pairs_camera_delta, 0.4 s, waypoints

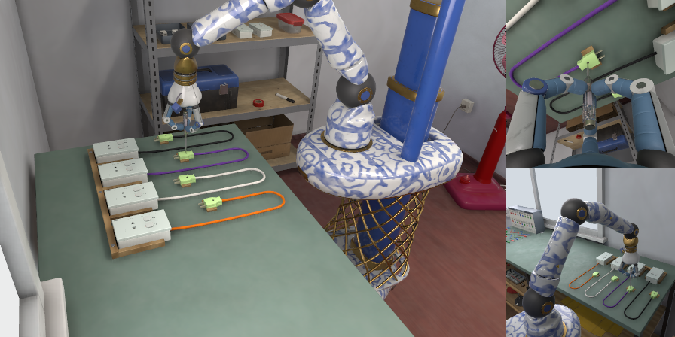R -195 -112 1247, -10 80 59, -79 -42 44, 8, tips 0 -13 132, 9 5 131, -11 5 131. Base. Camera 686, 5 -84 -54

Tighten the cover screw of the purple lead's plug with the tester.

position x=+0 y=-5 z=-3 rotation rx=+0.1 ry=-1.6 rz=-1.0 grip=-8 thumb thumb_x=-1 thumb_y=+16 thumb_z=-10 index index_x=-10 index_y=-10 index_z=-10 middle middle_x=+20 middle_y=-15 middle_z=-22 | base forward=+0 left=+0 turn_left=+0.0
